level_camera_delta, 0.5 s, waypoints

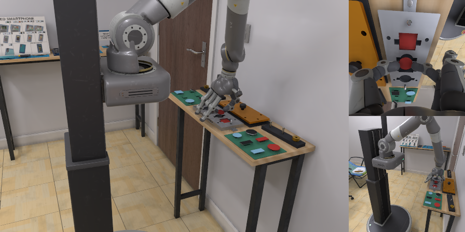R 217 539 1284, -8 99 15, -91 -1 -42, 27, tips 0 -29 158, 30 103 173, 0 21 160, -30 95 176. Base. Camera 1427, 1 40 91, 100 -3 0

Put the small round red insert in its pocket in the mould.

R499510501499500500486t500505498i500505497m500492496r500501500 B500500500
